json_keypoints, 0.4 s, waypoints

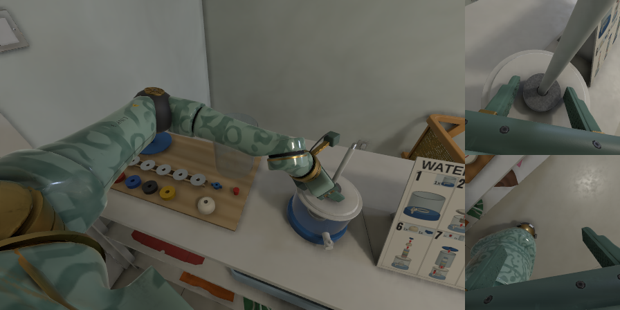R 296 -386 736, 0 0 -100, -13 -99 0, 110. L 557 27 940, 54 -50 -68, -68 -74 0, 65. Base. Head 36 42. Camera 150 49 1338, 60 44 -67, 59 -81 0
{"right": {"points": [296.9, -385.4, 856.3, 305.2, -321.4, 736.1, 287.7, -450.2, 736.5]}, "left": {"points": [491.4, 86.5, 1021.7, 528.0, -4.2, 940.3, 585.3, 58.1, 940.6]}, "base": [0.0, 0.0, 0.000], "head": [0.632, 0.738]}

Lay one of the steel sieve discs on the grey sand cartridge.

{"right": {"points": [297.0, -385.7, 855.6, 305.3, -321.6, 735.4, 287.8, -450.4, 735.9]}, "left": {"points": [474.6, 110.7, 1042.4, 510.3, 20.1, 960.5, 567.6, 82.3, 960.3]}, "base": [0.1, -0.5, 0.000], "head": [0.630, 0.739]}
